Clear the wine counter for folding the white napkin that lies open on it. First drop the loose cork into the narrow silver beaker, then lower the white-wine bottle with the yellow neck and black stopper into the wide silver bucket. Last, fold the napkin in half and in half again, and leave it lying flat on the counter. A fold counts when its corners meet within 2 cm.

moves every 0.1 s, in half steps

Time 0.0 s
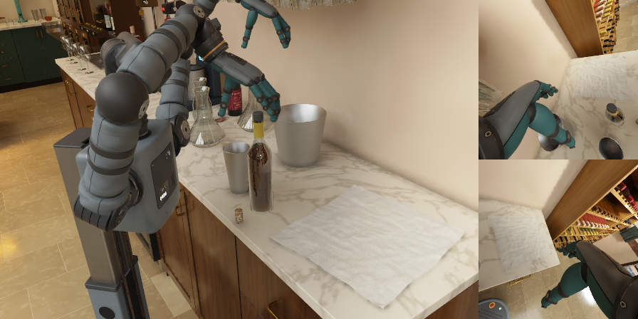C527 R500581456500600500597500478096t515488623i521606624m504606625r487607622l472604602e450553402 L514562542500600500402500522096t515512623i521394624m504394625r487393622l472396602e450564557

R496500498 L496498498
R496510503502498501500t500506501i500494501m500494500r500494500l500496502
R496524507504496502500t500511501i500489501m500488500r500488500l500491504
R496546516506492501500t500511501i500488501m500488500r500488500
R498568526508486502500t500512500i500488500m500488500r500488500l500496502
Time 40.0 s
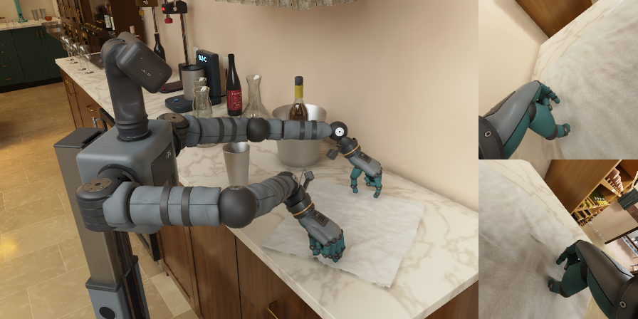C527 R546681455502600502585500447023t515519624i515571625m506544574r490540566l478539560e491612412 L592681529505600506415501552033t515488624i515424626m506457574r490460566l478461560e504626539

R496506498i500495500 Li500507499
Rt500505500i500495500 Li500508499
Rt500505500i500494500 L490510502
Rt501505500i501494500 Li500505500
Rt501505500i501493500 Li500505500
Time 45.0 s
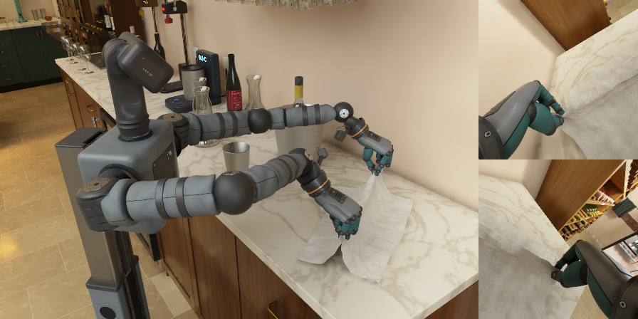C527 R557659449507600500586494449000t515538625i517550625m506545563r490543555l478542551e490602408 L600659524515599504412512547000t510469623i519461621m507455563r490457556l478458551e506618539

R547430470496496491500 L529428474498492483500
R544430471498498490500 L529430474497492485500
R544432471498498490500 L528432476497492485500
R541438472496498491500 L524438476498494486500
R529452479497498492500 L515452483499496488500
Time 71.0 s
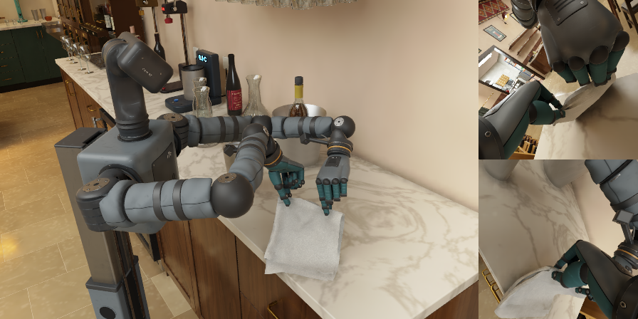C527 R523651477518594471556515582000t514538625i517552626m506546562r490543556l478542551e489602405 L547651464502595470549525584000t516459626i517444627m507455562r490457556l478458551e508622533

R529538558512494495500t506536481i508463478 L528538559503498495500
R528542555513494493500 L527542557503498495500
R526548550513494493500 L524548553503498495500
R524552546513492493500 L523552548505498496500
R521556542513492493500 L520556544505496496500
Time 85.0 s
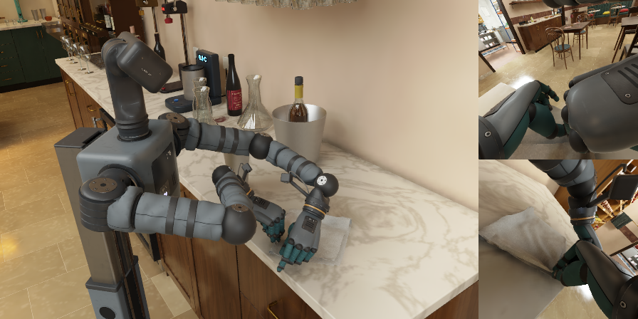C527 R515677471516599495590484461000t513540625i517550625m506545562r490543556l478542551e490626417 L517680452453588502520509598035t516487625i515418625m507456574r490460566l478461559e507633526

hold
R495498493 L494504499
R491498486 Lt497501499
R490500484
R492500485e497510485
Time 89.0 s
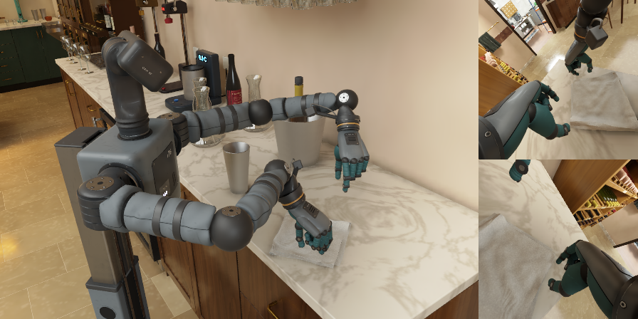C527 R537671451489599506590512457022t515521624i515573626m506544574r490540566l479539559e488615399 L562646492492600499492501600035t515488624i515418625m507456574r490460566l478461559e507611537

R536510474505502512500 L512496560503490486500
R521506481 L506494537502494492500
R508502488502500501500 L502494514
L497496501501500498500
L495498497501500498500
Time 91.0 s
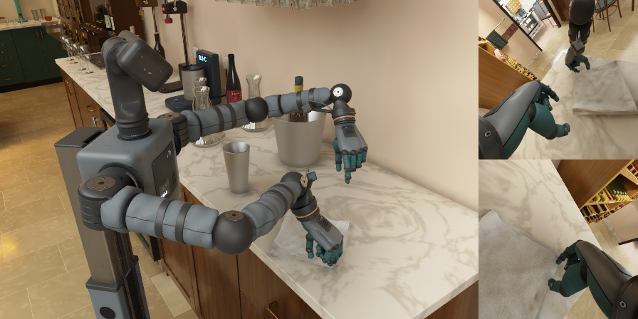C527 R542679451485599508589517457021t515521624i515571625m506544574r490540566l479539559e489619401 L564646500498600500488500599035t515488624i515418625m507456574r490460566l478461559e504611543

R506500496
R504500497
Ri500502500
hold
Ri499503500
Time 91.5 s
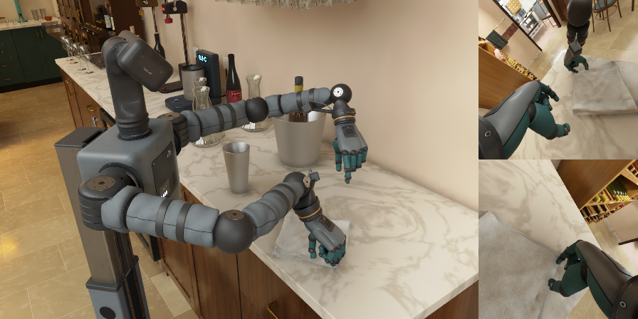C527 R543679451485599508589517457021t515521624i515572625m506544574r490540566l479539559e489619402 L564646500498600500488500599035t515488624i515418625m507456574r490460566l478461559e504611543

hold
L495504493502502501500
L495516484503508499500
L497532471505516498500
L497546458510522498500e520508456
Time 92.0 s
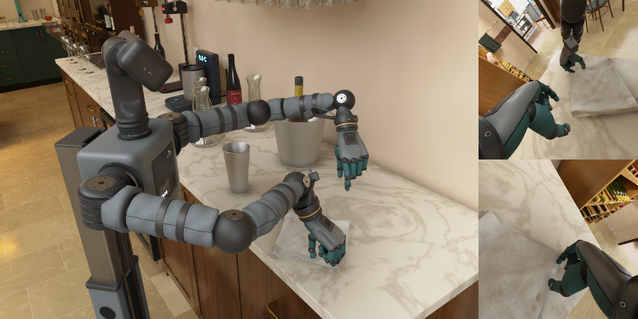C527 R543679451485599508589517457022t515521624i515573625m506544574r490540566l479539559e489619402 L564651495499600503496497600035t515488624i515418625m507456574r490460566l478461559e506612540

L496558446513526497500e523512442
L496564442512530495500e525516434
L496568442511530497500
Ri500501501 L497564445511528497500
L494554454511524497500
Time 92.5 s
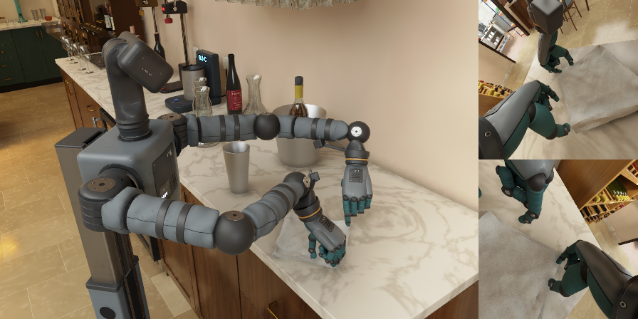C527 R543679451485599508589517457022t515521624i515573625m506544574r490540566l479539559e489620402 L565667482503599513521487597035t515488624i515418625m507456574r490460566l478461559e511616522

L494536468508516497500
R496500500 L494520481504510497500
hold
Ri500501500 L494500499500500500500
hold
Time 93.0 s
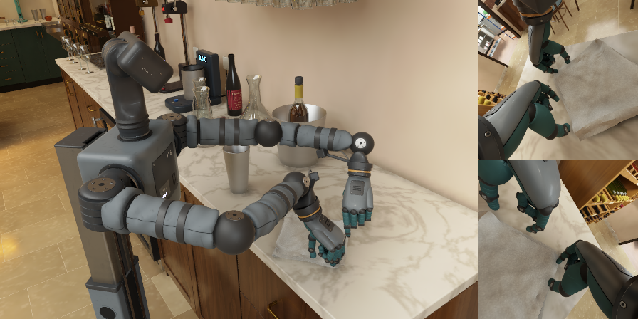C527 R543679451485599508589517457022t515521624i515573626m506544574r490540566l479539559e489620402 L565673477505599516529483594035t515488624i515418625m507456574r490460566l478461559e512618514

hold
hold
hold
hold
Ri500500499 L491496500
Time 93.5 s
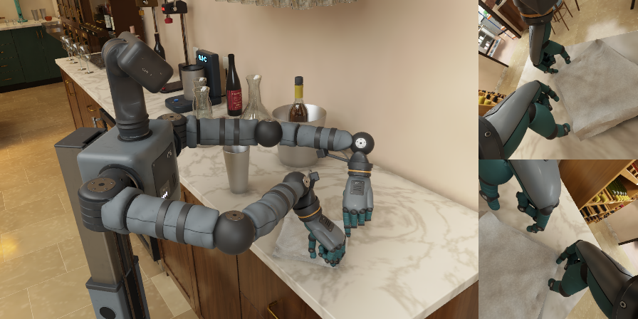C527 R543679451485599508589517457022t515521624i515573626m506544574r490540566l479539559e489620402 L565673477505599516529483594035t515488624i515418625m507456574r490460566l478461559e512618514

hold
L491498500
hold
hold
Ri500500501 L494510495
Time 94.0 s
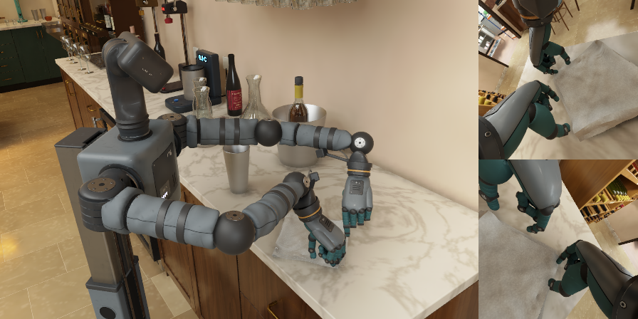C527 R543679451485599508589517457022t515521624i515573625m506544574r490540566l479539559e489620402 L565673477505599516529483594035t515488624i515418625m507456574r490460566l478461559e512618515

L491520491
L491522491
L491518495
L490514497
L491510500
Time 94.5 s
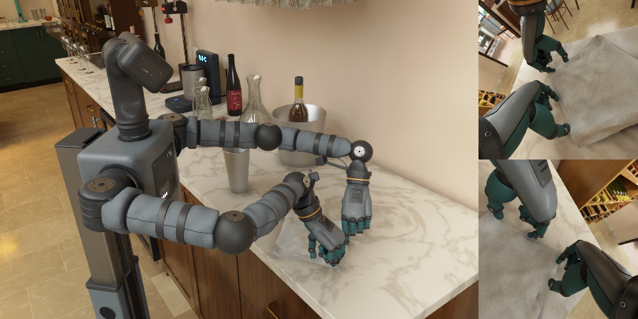C527 R543679451485599508589517457022t515521624i515572626m506544574r490540566l479539559e489620402 L564678476505599516529483594035t515488624i515418625m507456574r490460566l478461559e512621514

L492508498
L491506495
L489502495
L489502495i500499500
L490502493
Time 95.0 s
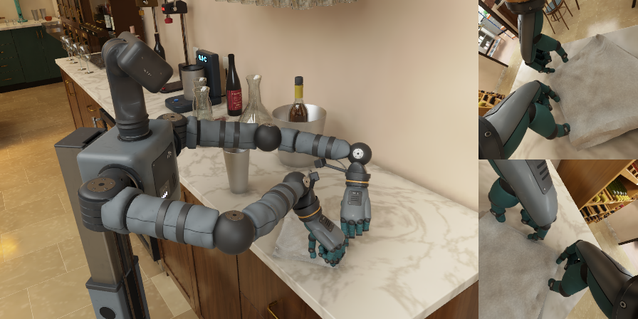C527 R543679451485599508589517457022t515521624i515572626m506544574r490540566l479539559e489620402 L564679475505599516529483594034t515488624i515421625m507456574r490460566l478461559e512622514

L489500490i500498500
L489500490i500497500
L490500493
Ri500500499 Li500497501
Li500497501
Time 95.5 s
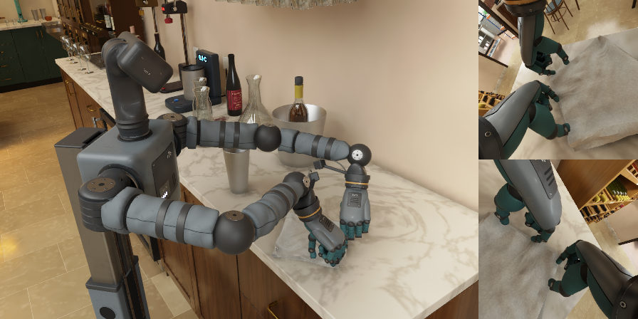C527 R543679451485599508589517457022t515521624i515572625m506544574r490540566l479539559e489620402 L563679473505599516529483594034t515488624i515420626m507456574r490460566l478461559e512622514

hold
L494502499i500496500
Ri500500501
R496492498
R496488498 Li500496500
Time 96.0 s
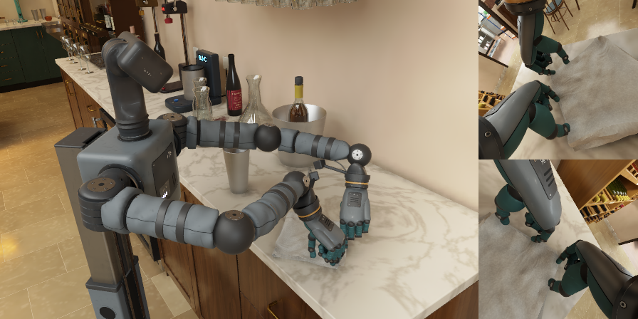C527 R543679451485599508589517457022t515521624i515573626m506544574r490540566l479539559e489619402 L563679473505599516529484594034t515488624i515420626m507456574r490460566l478461559e512622514

R500484496
R502484492 Li500495500
R503484490
R504484488
R502488492
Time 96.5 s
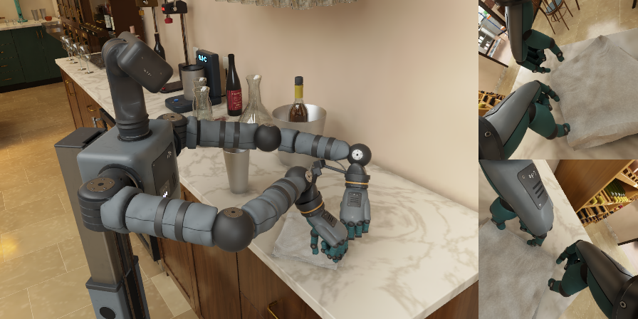C527 R544675449485599508589517457022t515521624i515573626m506544574r490540566l479539559e489617401 L563679473505599516529484594035t515488624i515419626m507456574r490460566l478461559e512622514

hold
hold
hold
R504502502504500502500 L496488500
R509502505506500505500 L496474500500500500500
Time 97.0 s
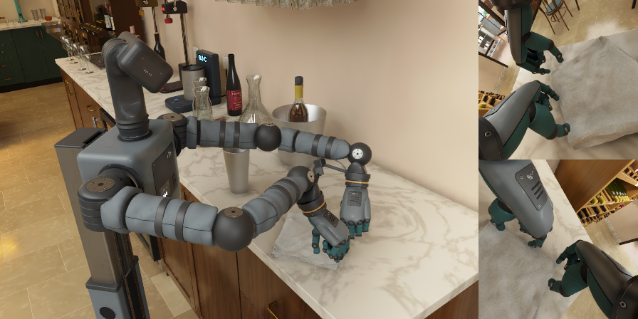C527 R545675449484598510588519457022t515521624i515573626m506544574r490540566l479539559e489617401 L563678473505599516529483594036t515488624i515415626m507456574r490460566l478461559e512621514

R511504505508498506500 L494470504493500501500i500501500
R508506506507498504500 L490476511484500505500i500503500
R506506505505498503500 L485484517478500509500i500503500
R504506505505500503500 L480492521472498510500
R504508502504500502500 L478496520472498510500
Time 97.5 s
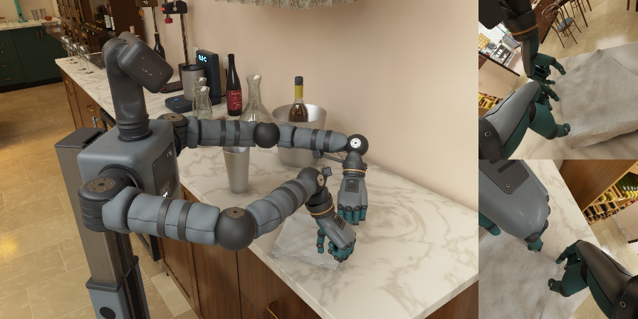C527 R548677451479597515588525459022t515521624i515573626m506544574r490540566l479539559e489619404 L561673476498600497529504596035t515488624i515418626m507456574r490460566l478461559e511622521

R504508502504500502500 L483498516476500508500
R502508501 L487506511484500505500
R499508497 L489516508492500503500
R496508498500498500500 L491520504
R496508498 L495518502
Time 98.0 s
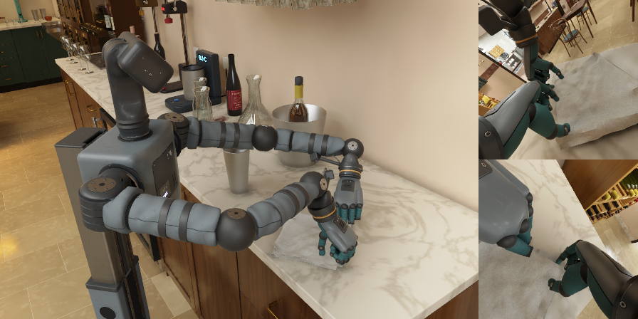C527 R549679452478596516588527460022t515521624i515572626m506544574r490540566l479539559e490620405 L559677479495599486528515595035t515488624i515418626m507456574r490460566l478461559e509627525

L496510500500500500500
hold
hold
hold
L495498504
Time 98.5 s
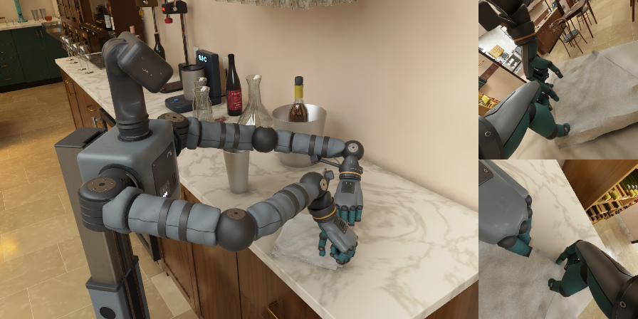C527 R549679452479596516588526460021t515521624i515572626m506544574r490540566l479539559e490620405 L559678479495599486529515595035t515488624i515418626m507456574r490460566l478461559e509627524

L496498507
Ri499501500 L498498508
L497498510
L495498509
Ri500502500 L496496507
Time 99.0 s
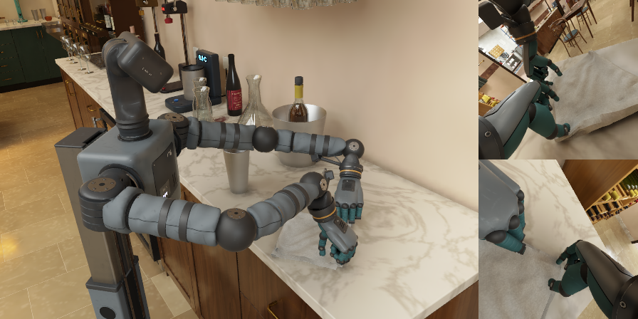C527 R549679452479596516588526460022t515521624i515572625m506544574r490540566l479539559e490620405 L560678482495599486528515595035t515488624i515418626m507456574r490460566l478461559e510627523

L495496504
hold
hold
L493490501
L493480501
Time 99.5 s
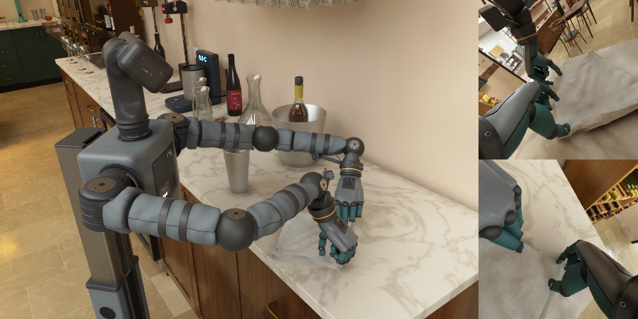C527 R549679452479596516588526460022t515521624i515572625m506544574r490540566l479539559e490620405 L560677483495599486529515595035t515488624i515418626m507456574r490460566l478461559e510626523

L493474501
L495474502
L495476502
L493478501
L493486501
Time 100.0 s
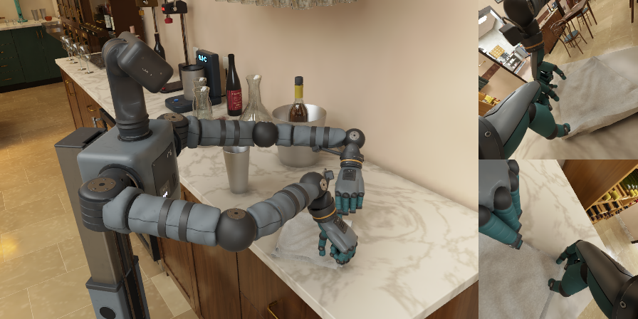C527 R549679452479596516588526460022t515521624i515572625m506544574r490540566l479539559e490620405 L560670483495599486529515595035t515488624i515418626m507456574r490460566l478461559e510624525

hold
hold
hold
hold
hold
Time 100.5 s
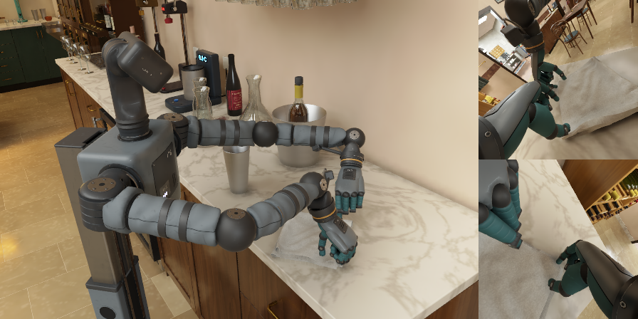C527 R549679452479596516588526460022t515521624i515572625m506544574r490540566l479539559e490620405 L561670483495599486529515595035t515488624i515418626m507456574r490460566l478461559e510623525

L493500496
hold
Ri500502501
hold
hold
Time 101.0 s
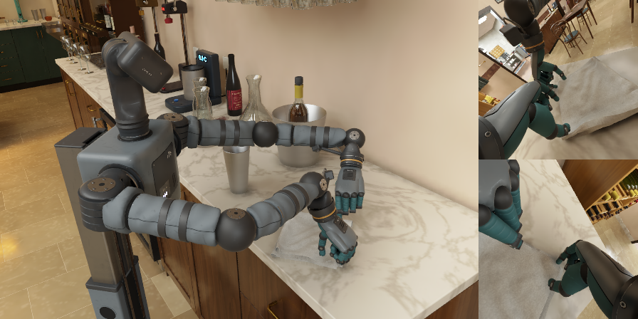C527 R549679452479596516588526460022t515521624i515572626m506544574r490540566l479539559e490620405 L560671483495599486529515595035t515488624i515418626m507456574r490460566l478461559e510623525

R496488498
R494472499
R481464502i500500499 L491496491503500499500e503490495
R463466506500496500500i500499499 L487492482505500498500
R443480511499494502500 L482492473511500497500
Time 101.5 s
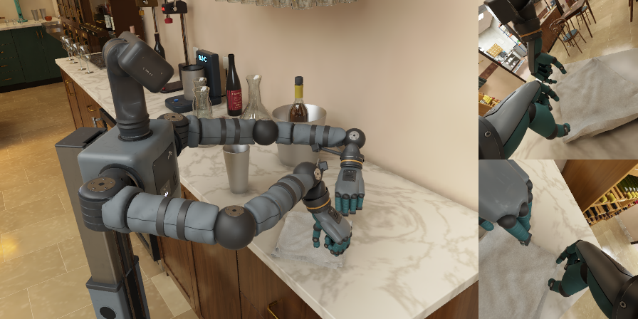C527 R544672453478596516589526462022t515521624i515573625m506544574r490540566l479539559e489617402 L560670481495599489529512595035t515488624i515418626m507456574r490460566l478461559e510622526

R427492514501492503500i500499500 L480494465513500496500
R419498517501490503500 L480496456516498495500
R419500517499490502500 L479498449522498493500
R419500517498490504500e495512488 L478498446522500493500
R422500516500490504500e496512491 L477498448522500493500
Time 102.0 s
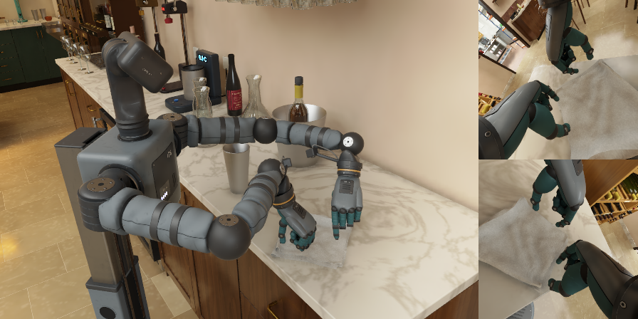C527 R522672458475596513591528470022t515521624i515572625m506544574r490540566l479539559e487617396 L555670469501600507528493596035t515488624i515418626m507456574r490460566l478461559e510620524

R434504515501492503500 L477500448522500493500
R447508511499494502500 L479500449519500494500
R465518507 L480502456516500495500
R483526502 L484506465513500496500
R493528501 L489512474508500497500
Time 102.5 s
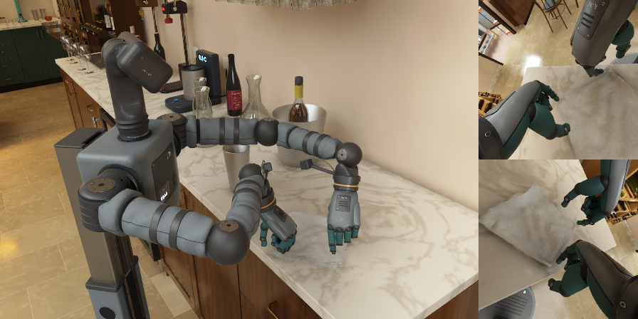C527 R513676460474596512592529473022t515521624i515572625m506544574r490540566l479539559e487620395 L551670458505597523528477593035t515488624i515418626m507456574r490460566l478461559e512617515

R497524501502498501500 L491518482
R497516501 L493520487
R498504499500500500500 L493516492500500500500
R496502500 L496508495
L496502498
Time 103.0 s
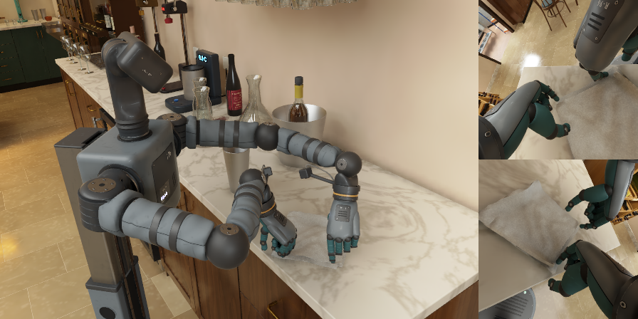C527 R513679460473596512592529474021t515521624i515571625m506544574r490540566l479539559e486622395 L551675455505597524528475593035t515488624i515418626m507456574r490460566l478461559e512619511

L496500500
Ri499501500
Ri499502501
hold
L499498502
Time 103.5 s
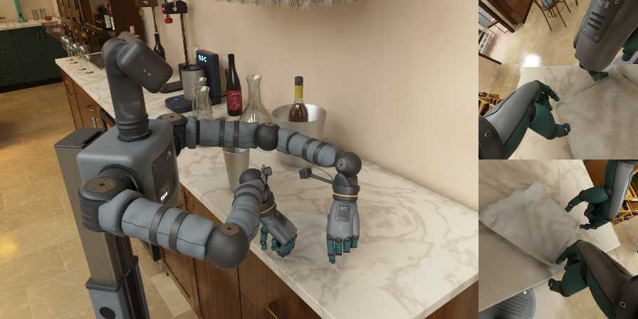C527 R513679460474596512592529474021t515521624i515571626m506544574r490540566l479539559e486622395 L550675455505597524528476593035t515488624i515418626m507456574r490460566l478461559e512619511

hold
hold
L497498501
Ri500503500
hold
